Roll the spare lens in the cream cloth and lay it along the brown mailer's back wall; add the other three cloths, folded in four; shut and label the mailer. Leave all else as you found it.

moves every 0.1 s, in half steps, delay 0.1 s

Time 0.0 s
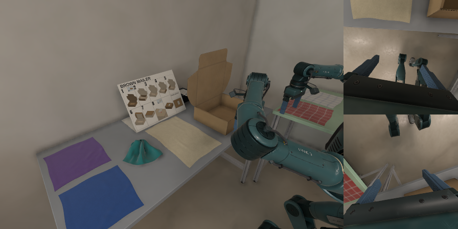C531 R652615448500600501414500448110e726573459 L577611402500600501586500552110e548569334

hold
R504494500500502500500 L494494499
R510486501502508500500 L483486496502498502500
R518474502504514500500 L471476493
R526462501506520501500 L457466490504496504500
R532452503508524501500 L444458487506494503500
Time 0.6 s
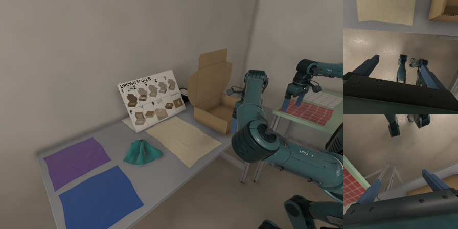C531 R655611448500600503411501455110e728571458 L572607401499600502585500553110e548569332

R539444504508528499500 L436450484507494505500
R541442504508530499500e532470479 L432446485507494505500
R543440504508532501500e537460470 L430444485507494505500
R542440502508532501500e538452462 L430446483507494505500
R543440504508532499500e536450456 L432446483507494507500
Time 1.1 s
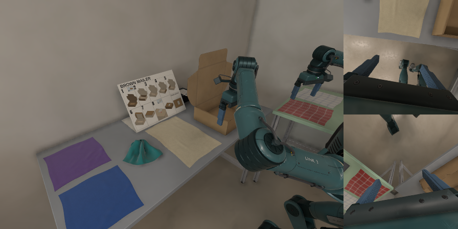C531 R666595449500599511402502482110e737564453 L554593396494599508582500558110e547569325

R543440504508530499500e533454452 L432446485507494507500
R543440504508530501500e528466461 L430446485507494505500e511478489
R543440506510532501500e523478472 L430446485507494505500e513472489
R543442504510532499500e518482476 L432446485507494507500e512478497
R541446504508528499500e514482475 L436450486507494507500e509482505
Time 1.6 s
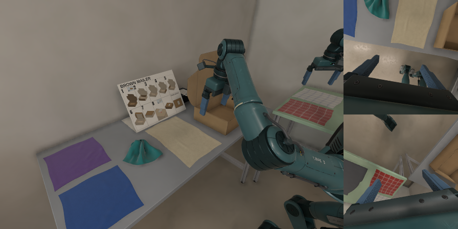C531 R678579450504598519401501513110e746553442 L534578391489598514578500562110e550565321

R534452503506524499500e515476466 L442454488507494505500
R528460503506520499500e512472463 L455464488504496504500
R520470502504516500500e511476467 L467476491502498504500
R512484501502510500500e506486481 L479486496
Re503494492
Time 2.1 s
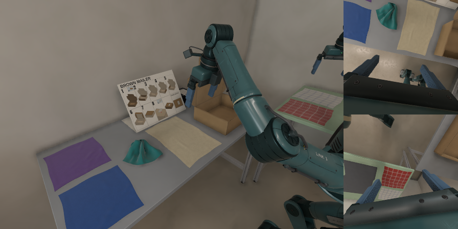C531 R686568451508597522405500532110e750547433 L522568388485597518576500565110e552561323

hold
hold
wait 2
R500500500 B501503500
B502506501
B503508502
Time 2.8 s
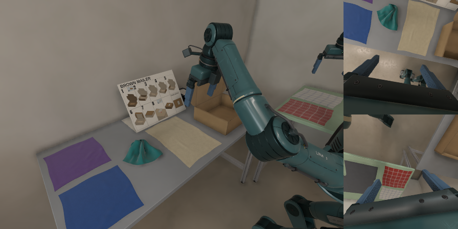C531 R686568451508597523406500533110e750546432 L521567388484597518576500565110e551561324

L498500500 B503510502
B504513502
B505515503
B506517504
B506520504
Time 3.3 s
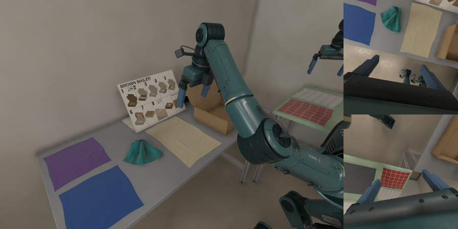C531 R679567450508597523405500532110e743546431 L514567385484597518575500566110e545561321

B507522504
B507524504
B508526505
B509528505
B510530505
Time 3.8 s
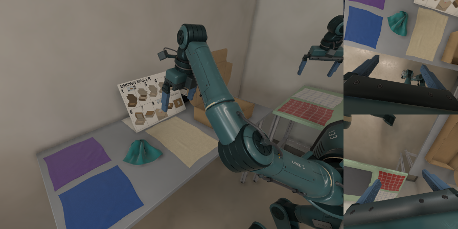C531 R664568447507597523405500531110e728546429 L501567379484597518574500567110e533561316

B510531506
B510533507
B511534507
B511535506
B511536506
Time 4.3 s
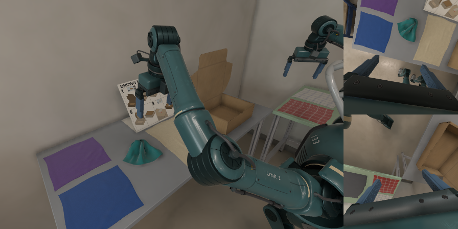C531 R644567442507597523404500528110e708546426 L482567371483597517573500569110e515561308

B512537507
B512538507
B512539507
B512539507
B513539508
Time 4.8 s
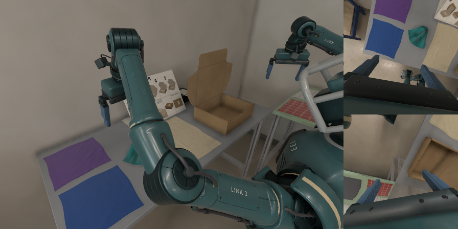C531 R620567436506597523403500526110e685546422 L460567361483597517571500571110e495561299

B513539508
B512539508
B512539507
B512539507
B512538507
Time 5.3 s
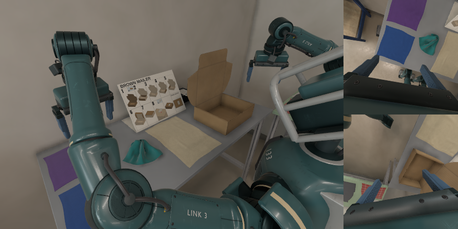C531 R595567429506597523403500523110e660546417 L437567349482597516569500573110e475561288

B512537507
B512536507
B511535507
B511534506
B510533506
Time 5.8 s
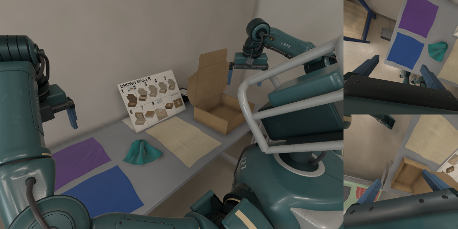C531 R572568422505597523402500520110e638546411 L416567338482597516567500575110e455561278

B510531506
B509529505
B509527505
B508526505
B507524505
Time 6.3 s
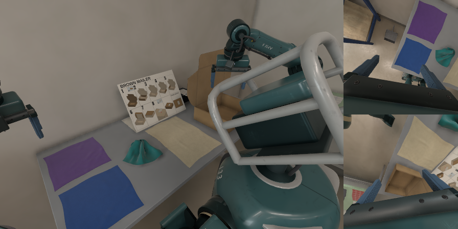C531 R553567415504597524402500518110e619546406 L399567328482597515565500576110e439561269

B507522504
B506519503
B506517503
B505515503
B504512503
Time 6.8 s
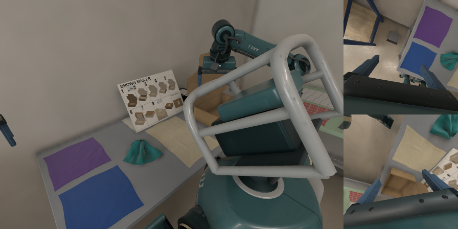C531 R540567410504597524401500517110e606546403 L388567321482597515564500577110e429561262

B503509502
B502507501
B501505501
hold
hold
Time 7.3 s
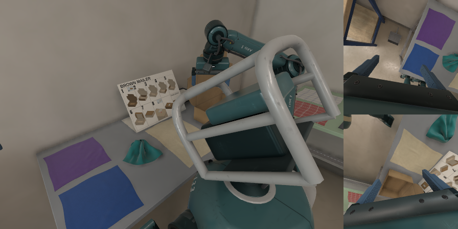C531 R535567408504597524401500516110e601546401 L383567317481597515563500577110e424561259

hold
R496508498498496500500 L509508507500502500500
R488516497498490498494 L520516516498504498494
R482526498498482498500 L533526527496506496500
R476534496496478498494 L544536536496508496490
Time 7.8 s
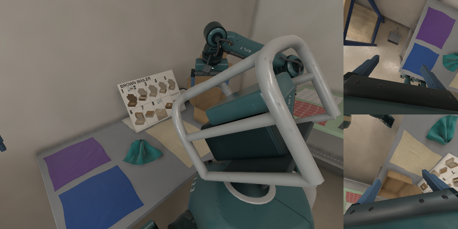C531 R533569408504597523401501512105e600547402 L385569319482597515564500576108e424561259

R469542495494474499500 L550542541496510496500
R465546495494470499494 L557546547495512494495
R465550495494468499500e486512518 L561550550495512494500
R467550495492468499495e483510516 L561550548496512496494
R467548493492468497500 L561548548495512494500
